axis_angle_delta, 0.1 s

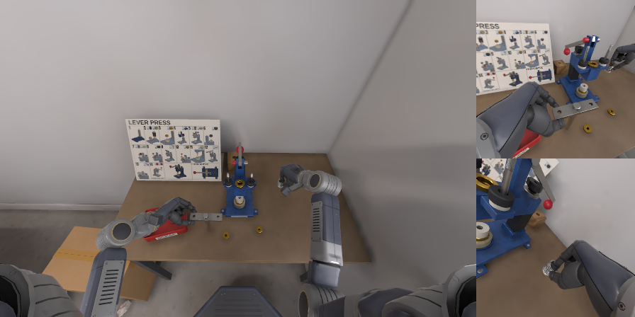R 531 -189 119, 14 4 -99, 93 33 14, 0, tips 15 40 124, 16 53 125, 7 44 64, -9 41 57, -21 41 52. L 378 160 139, 1 -63 -78, -100 1 -2, 12, tips 15 -28 124, 15 -63 126, 7 -45 63, -10 -43 56, -22 -42 51. Base. Head 0 49. Camera 111 0 752, 66 0 -75, 0 -100 0

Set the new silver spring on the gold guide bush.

right position: -3.9 2.2 2.6; rotation: 0.41 0.87 0.29 0.4; thumb: 0.2 1.1 -0.4; index: 0.2 -1.1 -0.4; middle: 0.0 0.1 -0.2; ring: -0.1 0.1 -0.1; little: 0.0 0.0 0.0
left position: 0.0 0.0 0.0; rotation: 0.82 -0.48 0.29 0.1; gripper: 0.0; thumb: 0.1 -1.8 -0.5; index: 0.3 1.8 -0.6; middle: 0.0 0.0 0.0; ring: 0.0 0.0 0.0; little: 0.0 0.0 0.0
base: 0.0 0.0 0.0
